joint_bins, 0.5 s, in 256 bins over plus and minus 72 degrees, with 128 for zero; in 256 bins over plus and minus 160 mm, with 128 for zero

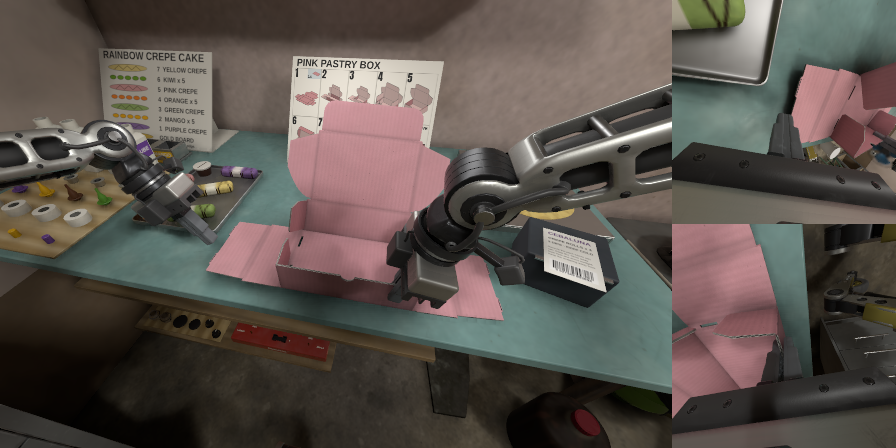R joints 124 22 -128 120 -73 43 -8, 360 -34 52, 7 22 -97, -100 -1 -7, 2. L joints 104 74 -114 94 -57 70 -168, 427 327 40, 2 -50 -87, 2 -87 50, 0. Torso joints 308. Base. Camera 122 16 389, 74 14 -66, 18 -98 0

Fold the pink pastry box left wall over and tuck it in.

128 137 127 131 129 121 122 1 125 126 128 128 128 125 128 0 128 128 128 128
